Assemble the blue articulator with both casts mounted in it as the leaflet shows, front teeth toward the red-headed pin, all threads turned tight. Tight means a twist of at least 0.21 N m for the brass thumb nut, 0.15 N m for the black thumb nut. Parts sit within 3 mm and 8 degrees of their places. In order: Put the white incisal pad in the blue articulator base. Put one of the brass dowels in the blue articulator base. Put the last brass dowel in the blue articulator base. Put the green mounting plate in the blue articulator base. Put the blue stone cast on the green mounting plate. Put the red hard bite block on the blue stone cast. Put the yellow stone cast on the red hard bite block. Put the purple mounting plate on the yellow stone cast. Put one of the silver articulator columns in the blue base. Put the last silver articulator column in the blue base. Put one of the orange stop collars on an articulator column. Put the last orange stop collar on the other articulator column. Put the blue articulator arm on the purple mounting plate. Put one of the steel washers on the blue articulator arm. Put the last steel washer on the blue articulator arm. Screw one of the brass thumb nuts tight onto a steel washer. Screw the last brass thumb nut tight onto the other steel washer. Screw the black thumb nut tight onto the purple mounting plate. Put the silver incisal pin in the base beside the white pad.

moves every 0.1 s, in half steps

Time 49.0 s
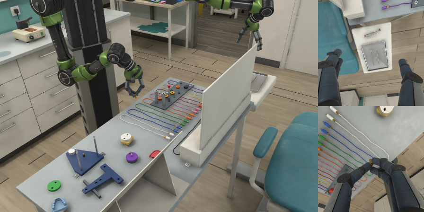C533 R468678554501600500401501484000t500493645i512510647m488504644e380663583 L630650644499600500435499576126t500575645i512426647m488426647e557574639

R401506379498514501500
R401506379498514501500
R401506379498512501500
R401506379498512501500
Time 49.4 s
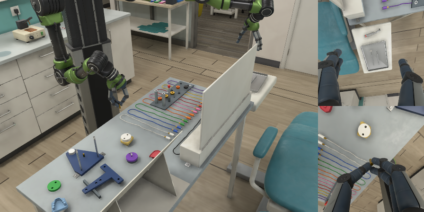C533 R450679533501600500400501492000t500493645i512509647m488504644e376663583 L630650644499600500435499576126t500575645i512426647m488426647e557574639

R402508378498512501500
R402512378498512501500
R401520379498512501500
R401528379498512501500
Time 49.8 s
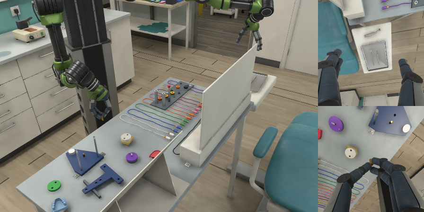C533 R433681511501600500400501499000t500493645i512509647m488504644e377663579 L630650644499600500435499576126t500575645i512426647m488426647e557574639

R403540382498510501500
R407550387500510500500
R418564402500508500500
R431578417498508501500
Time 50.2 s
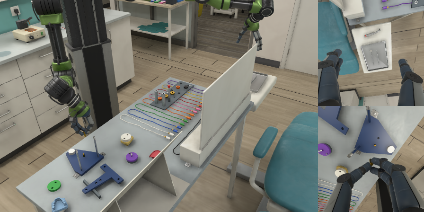C533 R417689491501600501400501505000t500493645i512509647m488504644e377662571 L630650644499600500435499576126t500575645i512426647m488426647e557574639

R449590441498506501500
R465592459498506501500
R479582479
R489564491
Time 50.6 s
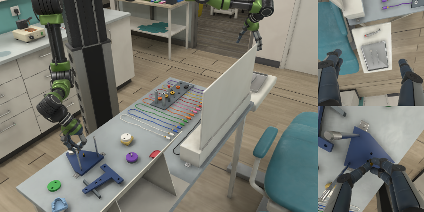C533 R410705483500600501400500509000t500493645i512509647m488504644e376661568 L630650644499600500435499576126t500575645i512426647m488426647e557574639

R496538498
hold
hold
hold
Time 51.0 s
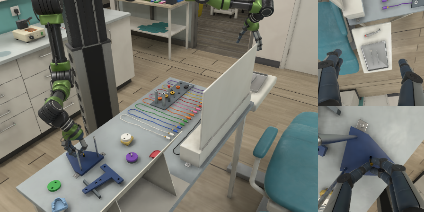C533 R409710482500600500400500509000t500493645i512509647m488504644e376662569 L630650644499600500435499576126t500575645i512426647m488426647e557574639

R497500500
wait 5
R498502501498500504500
R498506501497500508500
R501508502495500512500
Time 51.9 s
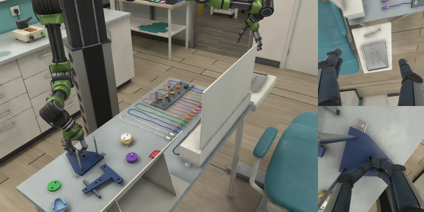C533 R409711482497600499400497509000t500493645i512509647m488504644e376662569 L630650644499600500435499576126t500575645i512426647m488426647e557574639

R503510500495500512500
R503510500496500511500
R500510500498500510500
R497510500
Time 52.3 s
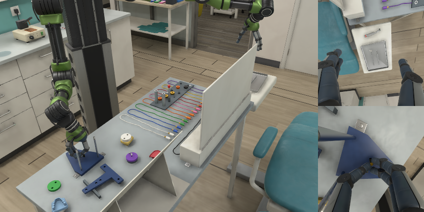C533 R410713482489599497401490509000t500493645i512509647m488504644e377662569 L630650644499600500435499576126t500575645i512426647m488426647e557574639

R497508500
hold
R498504501
hold
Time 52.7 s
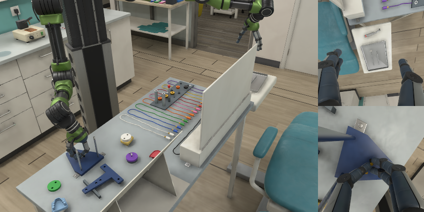C533 R410714482489599497401489509000t500493645i512509647m488504644e377662569 L630650644499600500435499576126t500575645i512426647m488426647e557574639

R498504501
R497504500
R497506500
R497508500
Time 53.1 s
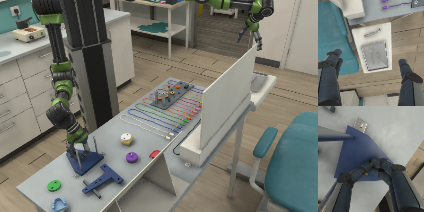C533 R410715482489599497401489509000t500493645i512509647m488504644e377662569 L630650644499600500435499576126t500575645i512426647m488426647e557574639

R497508500
R497506500
hold
hold
Rt500504499i500491497
